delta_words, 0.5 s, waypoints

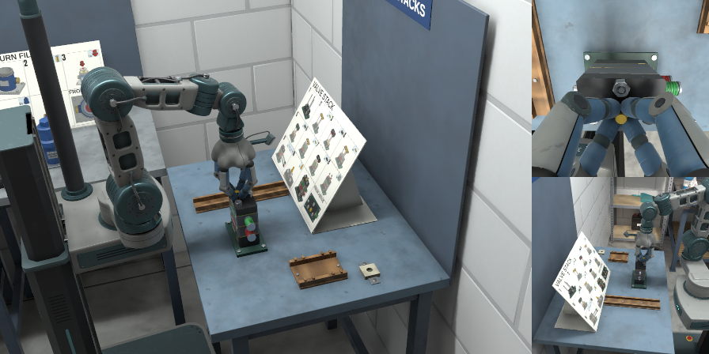R -126 923 1366, 0 100 0, -49 0 -87, 9, tips 0 -13 157, 14 0 158, 0 15 157, -14 0 157. Base. Camera 1080, -3 54 84, 100 5 0

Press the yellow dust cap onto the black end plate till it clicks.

R up 1 tipaway 0 open 25t500487500i514500499m500512500r488500500
